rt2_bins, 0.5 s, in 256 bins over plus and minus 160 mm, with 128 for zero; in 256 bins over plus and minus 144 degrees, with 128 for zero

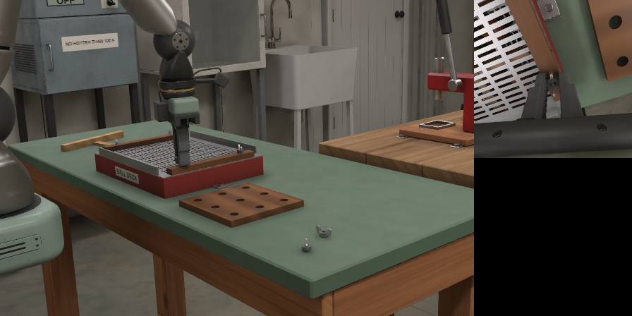R 385 -76 69, 0 0 -100, -29 -96 0, 13. Base. Camera -276 -1129 369, 58 78 -24, 79 -61 -5

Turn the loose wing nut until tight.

0 129 128 128 128 128 71 255 128 128 128
